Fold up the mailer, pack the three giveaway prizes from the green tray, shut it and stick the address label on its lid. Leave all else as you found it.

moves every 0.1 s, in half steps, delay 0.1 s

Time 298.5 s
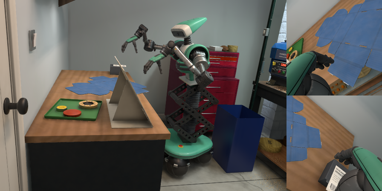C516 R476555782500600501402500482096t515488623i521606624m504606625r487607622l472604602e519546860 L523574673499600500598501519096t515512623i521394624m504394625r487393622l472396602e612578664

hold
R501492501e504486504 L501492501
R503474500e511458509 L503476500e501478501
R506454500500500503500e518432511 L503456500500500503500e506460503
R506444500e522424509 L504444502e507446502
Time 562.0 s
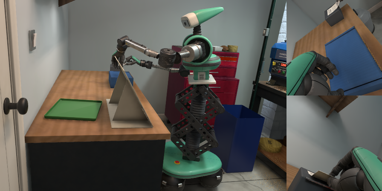C516 R467582805412547490452412506000t515541624i518551625m506544572r491540564l479539557e603588815 L464572681500600500536500407030t515476624i521430626m504431625r488430622l472428609e539540612

R517424501m500500497r499500497l501500498e508428582
R525416504i499485493m500500497l500500498e513416583
R520438504t505512495m500500497r500500497l500500498e510438553
Rt506508497m500500497l500500498
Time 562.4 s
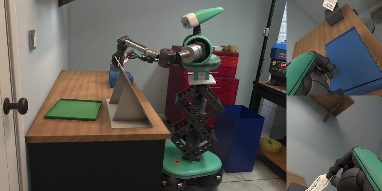C516 R470566805412547490452412506000t508547621i518546623m506544568r490540561l479539554e605573829 L465572681500600500536500407030t515476624i521430626m504431625r488430622l472428609e538540612

hold
Rt509509497m500500497r500501497l500501498
hold
hold
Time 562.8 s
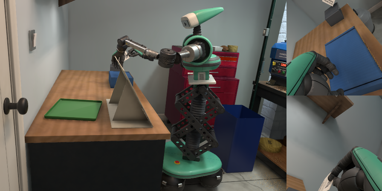C516 R470566805412547490452412506000t507547621i518545623m506544565r490541558l479540552e605573829 L465572681500600500536500407030t515476624i521430626m504431625r488430622l472428609e539540612

Rm500501498r499501499l500501499 L500498500
hold
hold
Rr500501499l500501500
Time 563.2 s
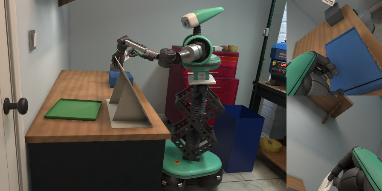C516 R470566805412547490452412506000t507547621i518544623m506545563r490542557l478541551e605573829 L464572681500600500536500407030t515476624i521430626m504431625r488430622l472428609e538540612

hold
hold
R498478459
R496460419
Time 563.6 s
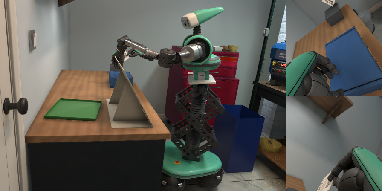C516 R470565802412547489452412506000t507547621i518544622m506545563r490542556l478542551e604572830 L465572681500600500536500407030t515476624i521430626m504431625r488430622l472428609e538540612

R498464394
R498484388e453510484
R498494385e449524471
R498496385500498500500
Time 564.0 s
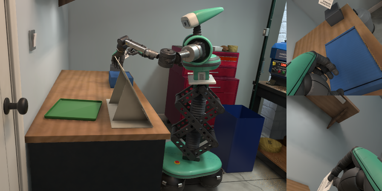C516 R470560783412547490452412507000t507547621i518544622m506545563r490542556l478542551e595573828 L464572681500600500536500407030t515476624i521430626m504431625r488430622l472428609e538540612

R499498384
R501498385500496500500
R501498385e447532443
R499498387500496500500
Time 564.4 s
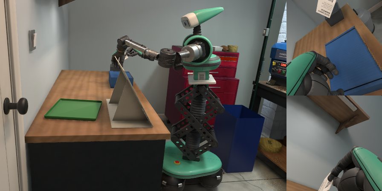C516 R469560759412547488452412506000t507547621i518544622m506545563r490542556l478542551e584581816 L464572681500600500536500407030t515476624i521430626m504431625r488430622l472428609e538540612

R501498388500496500500
R502500387500496500500
R504500385500494500500e457520426
R502498387e458512427
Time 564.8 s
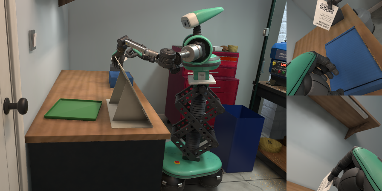C516 R469560736413547486452412505000t507547621i518544622m506545563r490542556l478542551e574587801 L464572681500600500536500407030t515476624i521430626m504431625r488430622l472428609e538540612

R503498388500494500500e462508423
R505498395e469508425
R504500434500496500500
R501500475
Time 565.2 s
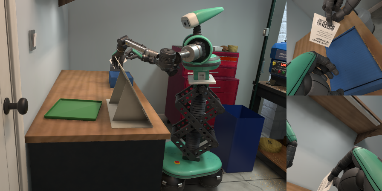C516 R470559713413547484452412503000t507547621i518544622m506545563r490542556l478542551e568588787 L464572681500600500536500407030t515476624i521430626m504431625r488430622l472428609e538540612

hold
hold
hold
hold
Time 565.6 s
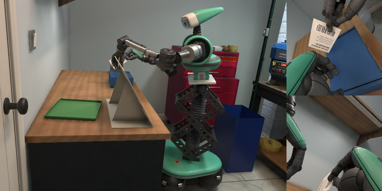C516 R470559712413547483452412503000t507547621i518544622m506545563r490542556l478542551e568588787 L464572681500600500536500407030t515476624i521430626m504431625r488430622l472428609e538540612

Rt509506499i501495498r500501500
Rt508505499i500496498
Rt508500500i499501500m500500502r500500502l500499501
Rt508492502i498510502m500499506r500499504l501498505
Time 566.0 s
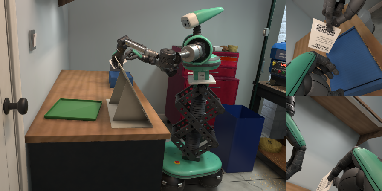C516 R470559712413547483452412503000t507547621i518544623m506545563r490543556l478542551e568588787 L464572681500600500536500407030t515476624i521430626m504431625r488430622l472428609e538540612

Rt508487503i498516503m500497509r500498505
Rt508486504i497518503m500499508l501499506
Rt508489503i498515502m500500506
Rt504492501i499506500m500500502r500500502l500500503
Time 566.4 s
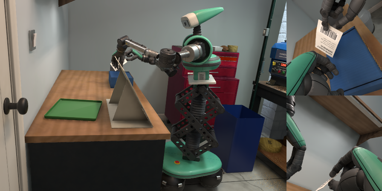C516 R470559712413547483452412503002t515534624i516560625m507543572r490541562l479539557e568588787 L464572681500600500536500407030t515476624i521430626m504431625r488430622l472428609e538540612

Ri500501500m500500501r500500502
Rt499501500i500497500r500499504
Ri500496500
Rt498502499i501496500
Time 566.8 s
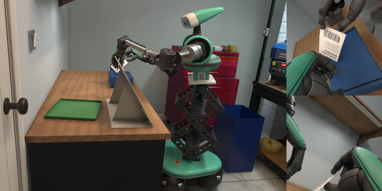C516 R470559712413547483452412503008t517529625i515562625m507543574r490540565l478539559e568588787 L464572681500600500536500407030t515476624i521430626m504431625r488430622l472428609e538540612

Ri501495500
Ri500496500
Rt499499500i500496500
Ri500495500
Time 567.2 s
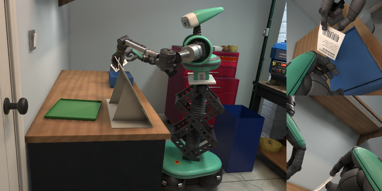C516 R470559712413547483452412503004t516531624i516557625m507543574r490540566l478540559e568588787 L464572681500600500536500407030t515476624i521430626m504431625r488430622l472428609e538540612

Ri501495500
hold
Rt500504499i500497498m500500499r500500499l500500499
Rm500500497r500500497l501500498
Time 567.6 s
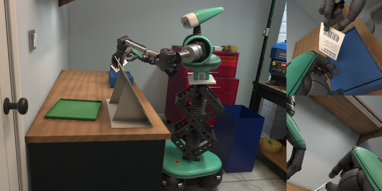C516 R470559712413547483452412503002t515530624i517551625m507543574r490540566l478540559e568588787 L464572681500600500536500407030t515476624i521430626m504431625r488430622l472428609e538540612

Rt500506499i500498499
Rm500500497r500500497l500500498
Rm500500497r500501498l500500498
Rr500501498
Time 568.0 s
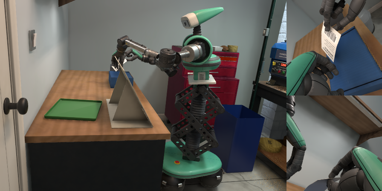C516 R470559712413547483452412503000t515535623i517550624m507543570r490540563l479540557e568588787 L464572681500600500536500407030t515476624i521430626m504431625r488430622l472428609e538540612

R501500501499502499500
R503506503493510498500i500499500m500501499
R506512503486520497500l500501499
R506516503482526495500
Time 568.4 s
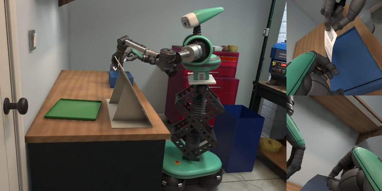C516 R470561713413547487451413511000t515536623i517549625m507544568r490541561l479540555e569590783 L464572681500600500536500407030t515476624i521430626m504431625r488430622l472428609e538540612

R504518504480528496500i500498499
R504518504480528496500
R504516504483526496500t500502500i500499500
R504510504489516497500
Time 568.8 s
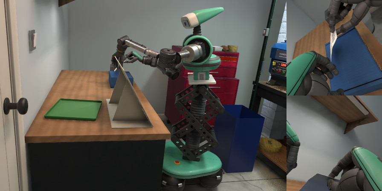C516 R471564714413549497453418532000t515536623i517549624m507544568r490541561l478541555e572593772 L464572681500600500536500407030t515476624i521430626m504431625r488430622l472428609e538540612

hold
Ri501497499
R500498500t501502500
hold
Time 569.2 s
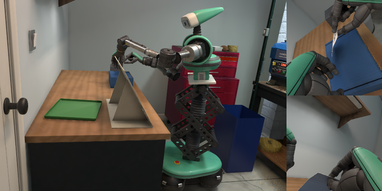C516 R471565715413549498453419535000t515536624i518549625m507544568r490541561l478541555e572593771 L464572681500600500536500407030t515476624i521430626m504431625r488430622l472428609e538540612

hold
Rt500503499
R499500499
hold
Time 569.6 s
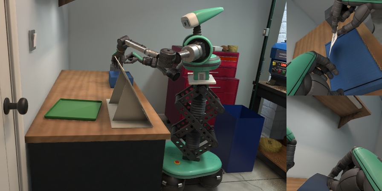C516 R471565714413549498453419535000t515536624i518549625m507544568r490541561l478541555e572593771 L464572681500600500536500407030t515476624i521430626m504431625r488430622l472428609e538540612

hold
hold
R499504499510490502500
R497510497520480504500
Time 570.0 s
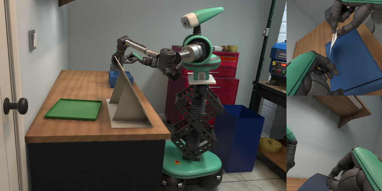C516 R471566714413549496452417529000t515536624i518549625m507544568r490541561l478541555e572593772 L464572681500600500536500407030t515476624i521430626m504431625r488430622l472428609e538540612

R496520498522474504500
R499526499518476505500e500492554
R499528499511486503500
R500528500
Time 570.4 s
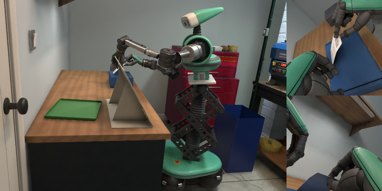C516 R470570713412547491452413513000t515536624i518549625m507544568r490541561l478541555e572592782 L464572681500600500536500407030t515476624i521430626m504431625r488430622l472428609e538540612

R508532500
R515534502
R517534504
R515534505
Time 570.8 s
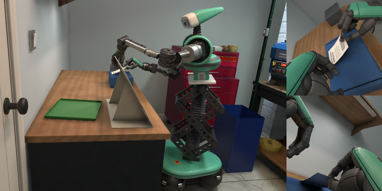C516 R473577714412547490452413513000t515536624i518549625m507544568r490541561l478541555e576594783 L464572681500600500536500407030t515476624i521430626m504431625r488430622l472428609e538540612

R511532503t501503499i500497499r500501499
R510530502
R506518500
Rt501504499m500500499
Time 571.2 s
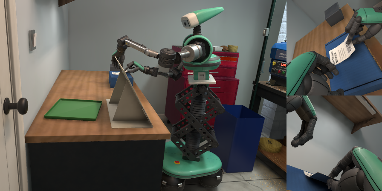C516 R475583714412547490452413513000t515536624i517549625m507544568r490542560l478541555e579595784 L464572681500600500536500407030t515476624i521430626m504431625r488430622l472428609e538540612

Rl500500499
hold
Rr500500499 L497500506
L478502539
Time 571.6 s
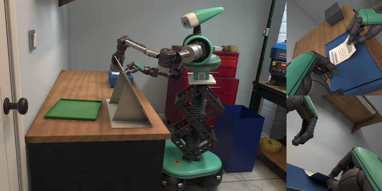C516 R475583714412547490452413513000t515536624i517549625m507544567r490542560l478541554e579595784 L464572681500600500536500407030t515476624i521430626m504431625r488430622l472428609e538540612

Ri501496499 L457506575
Rm500500499 L449512598
L450520600
Rt500506499i500495498 L461538593
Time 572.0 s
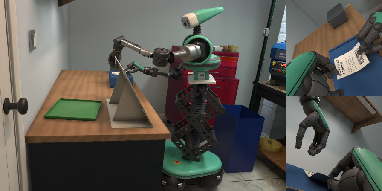C516 R475583714413547490452413513000t516536624i518548625m507544566r490542559l478541554e579595784 L455575698501600500536500407030t515476624i521430626m504431625r488430622l472428609e528541628

Rt500506499 L471550581
L484548550e486510540
L493536520
L500526503
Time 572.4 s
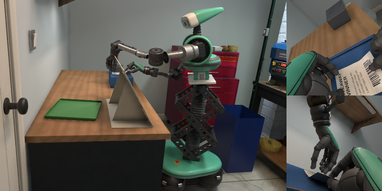C516 R475583714413547490452413513000t515537624i517549625m507544566r490542559l478541554e579595784 L451584709500600500536499407030t515476624i521430626m504431625r488430622l472428609e524543638

L501524499
L501516499
hold
hold
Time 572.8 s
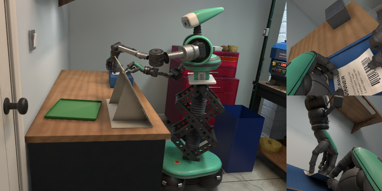C516 R475583714412547490452413513000t515537624i517549625m507544566r490542559l478541554e579595784 L451585709499600500536500407030t515476624i521431626m504431625r488430622l472428609e524544638

hold
R496498501502500485500e490496501 L501516499
R494498500504500472500 L503518500
R492496500504500466500 L507518502
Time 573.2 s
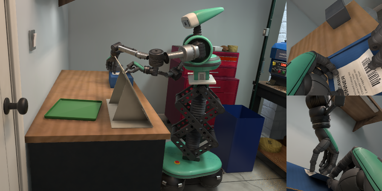C516 R475583714417556491444418512000t515537624i517549625m507544566r490542559l478541554e577595784 L451585710499600500536501407030t515476624i521431625m504431625r488430622l472428609e524544637

R493498498503500465500 L511518500m500499501
R494498500504500463500 L515518502i501500500
R496496498504498463500t501504499i501496499 L518518502
R496498498506496465500t500501500i500499500 L520518501m500498501
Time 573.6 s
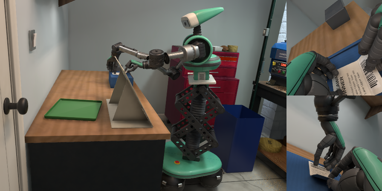C516 R474583714434575493425435510000t515537624i517549625m507544566r490542559l478541554e572593780 L453585710499600500536501407029t512475624i521431625m504432625r488430622l472428609e525545636

R494498500507494466500t500499500i500501500e464478490 L517516501t504500501i500499500
R494500500507492466500e457468504 L514516501t505501501
R493500498506488468500t501499500i500502500e453462514 L508516500
R496500498507484469500t501499499i500504500 Lt505502500
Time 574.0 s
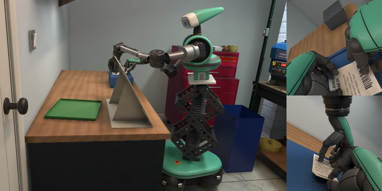C516 R473584714456590493410456501000t514533625i517548625m507544566r490542559l478541554e564587780 L455585710499600500536501407029t513475624i521431625m504431625r488430622l472428609e526545634

R497500500507484472500t501496499i498513501m500500501r500500501l500500501e461466511 Lt505502500
R499498499504490480500t500491499i497522500m500499504r500499503l500500502 Lt506502500m500498501
Rt500490500i497523498m500500506r500498503l500500503 Lm500497501
R501496499t500489500i499510499m500500505r500498503l500500502
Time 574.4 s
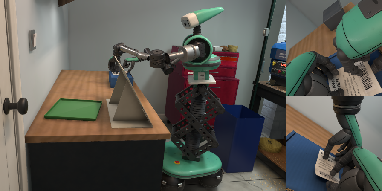C516 R473585714467594494406467494011t515530624i515567625m507543570r490540562l478540556e559582781 L455585711499600500536501407029t516476624i521431625m504432625r488430622l472428609e526545634

Rt500490500i500499500m500499503r500500502l500500502
Rm499500502r500501503 Lt501501501m500496502
Rt500501501i500496501l501499503 Lt499497500i500501500m500499501
Rt500506501m500501502 Lt499491498i500504499m500502500
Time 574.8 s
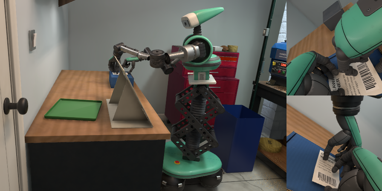C516 R474584714467594493406466494018t515522624i515567625m506543573r490541565l478540559e559582781 L455585710499600500536501407029t517475624i521431625m504431625r488430622l472428609e526545634

R501502501t500507500l500499501 Lt499488497i499506499m500503499
R508502503t500505500m500500501l500499500 Lt499491498m500502500
R517500504 Lt499507501i500496501m500498501
R522498504 Lt499510502
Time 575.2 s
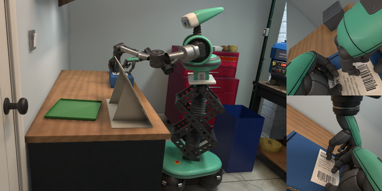C516 R476584714467594493406466494012t515528624i515566626m506544574r490541566l478539559e560583782 L455586711499600501536501407018t516467622i521435624m504434624r488430622l472428609e526545634

R527498505 Li501494502m500496502
R531500507 Lt499506502i500494502m500496502
R524500505 Lt499506502i500494502
Li500494501
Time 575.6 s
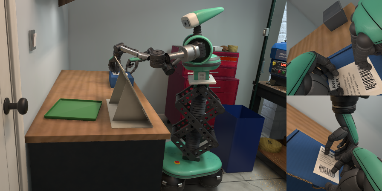C516 R482583715466594493406466494011t515528624i515566626m506543574r490541566l479539559e562585784 L455585710499600501536501407026t515473624i521433625m504431625r488430622l472428609e526545634

Lt499506501i501493501
Lm500497502
Lt499506501
Lm500496502
Lt499505500
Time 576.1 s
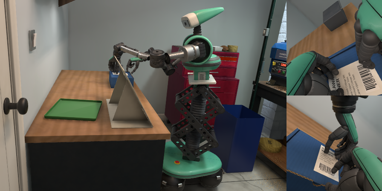C516 R482583716467594493406466494011t515528624i515566626m506543574r490541566l479539559e562585784 L455585711499600501536501407030t515475625i522429626m504432625r488430622l472428609e526545634

R496502501 Li500497500
Lt499505500
Li499498500
Lm500495501
Lt500502500
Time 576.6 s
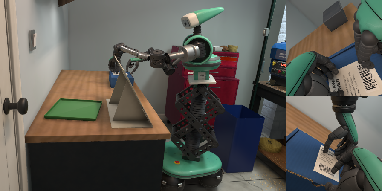C516 R482584716467594493406466494011t515528624i515566626m506543574r490541566l479539559e562585784 L455585711499600501536501407033t515478624i521428625m504431625r488430622l472428609e526545634

R506502500500500503500 Lt500501501i500500501
R531506507498500513500 Lm500495502
R550512514496500522500e549524545 Lt500500501i500501500
R550518514494500529500
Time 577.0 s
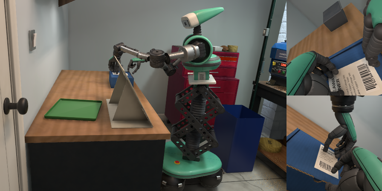C516 R487584717459591492409458495011t515528624i515566626m506543574r490541566l479539559e568588789 L455585711499600501536501407034t515477625i521428626m504429626r488430622l472428609e526545634

R538530509493500531500 Li500502499m500497501
R525546504493500531500
R514556501495500527500 Lt500499500m500498501
R504554499498500518500
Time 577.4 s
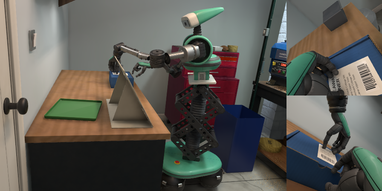C516 R493592718440579488420440497011t515528624i515566626m506543574r490541566l479539559e581593796 L455585711499600500536501407033t515477625i521430625m504429625r488430622l472428609e526545634

R496542498498500510500
R485528498e501500501 Lt500499499m500499501
R482516498
R485506498 Lt500498499m500500501
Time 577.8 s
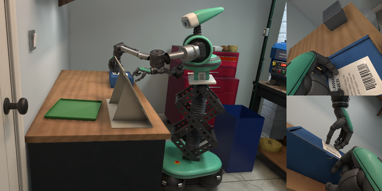C516 R491598717437577488423436497011t515528624i515565626m506543574r490541566l479539559e583594796 L455585711499600500536501407033t515478624i521430625m504429625r488430622l472428609e526545634

hold
hold
L513516499t501497500
Ri500503500 L525518501m500500502
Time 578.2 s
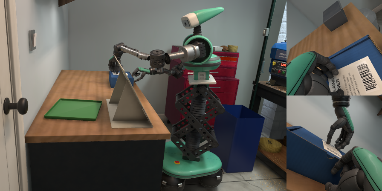C516 R491598717437576487423436497010t515528624i515563625m506543574r490541566l479539559e583594796 L456585711498600501536501407031t514476624i521431625m504430625r488430622l472428609e526545634

L532518503
L535518503499500496500
Ri500505501 L537520504
Ri499505501 L537520504
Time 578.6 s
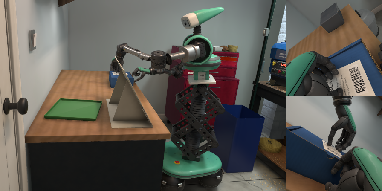C516 R491598717437576487423436497010t515528624i516563625m506544574r490541566l479539559e583594796 L463586712498600501536501407027t514473624i521431625m504432625r488430622l472428609e528546630

L537520504t502502501
Ri499506501 L537520504m500496502
L537520504t502503501
L537520504t503503501m501496502
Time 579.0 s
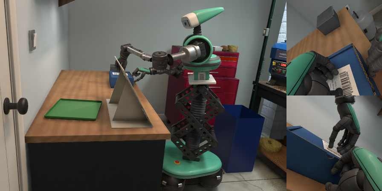C516 R491598717437577487423436497010t515528624i515564625m506544574r490541566l479539559e583594796 L469586713498600501536501407028t514474624i521431625m504432625r488430622l472428609e530546626

Ri499507502 L537520504t503504501m501496502
L530520503
L517520501t504504501
Ri499507501 Lm501496502
